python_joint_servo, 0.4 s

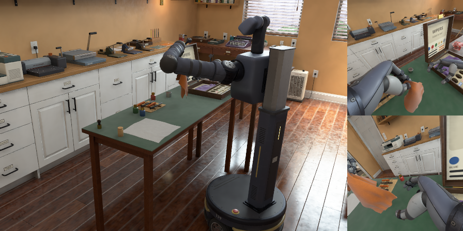R joints 65 38 -70 98 91 -35 46, 552 26 938, -28 79 -55, 94 34 0, 67, tips 15 6 125, 24 88 125, 6 88 125, -10 40 66, -22 39 59. L joints 116 69 -100 122 85 -55 73, 508 189 1053, 4 -50 -87, -100 -7 0, 0, tips 16 -37 125, 24 -48 125, 6 -47 125, -10 -43 56, -22 -42 51. Torso joints 614. Base. Camera -1050 1497 1510, 72 -59 -37, -62 -78 3
right.servo_j([1.132, 0.661, -1.216, 1.702, 1.592, -0.609, 0.803])
right.gripper.move(0.067)
right.move_thumb(0.015, 0.006, 0.125)
right.move_index(0.024, 0.088, 0.125)
right.move_middle(0.006, 0.088, 0.125)
right.move_ring(-0.010, 0.040, 0.066)
right.move_little(-0.022, 0.039, 0.059)
left.servo_j([2.028, 1.200, -1.752, 2.125, 1.476, -0.959, 1.270])
left.gripper.move(0.000)
left.move_thumb(0.016, -0.037, 0.125)
left.move_index(0.024, -0.048, 0.125)
left.move_middle(0.006, -0.047, 0.125)
left.move_ring(-0.010, -0.043, 0.056)
left.move_little(-0.022, -0.042, 0.051)
torso.move(0.614)
base.move(0.000, 0.000, 0.000)

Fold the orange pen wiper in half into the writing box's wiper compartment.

right.servo_j([1.083, 0.655, -1.191, 1.688, 1.644, -0.575, 0.747])
right.gripper.move(0.068)
right.move_ring(-0.010, 0.040, 0.065)
left.servo_j([1.972, 1.186, -1.718, 1.993, 1.710, -0.912, 0.885])
left.move_thumb(0.019, -0.069, 0.110)
left.move_index(0.019, -0.034, 0.118)
left.move_middle(0.004, -0.032, 0.116)
left.move_little(-0.021, -0.041, 0.051)
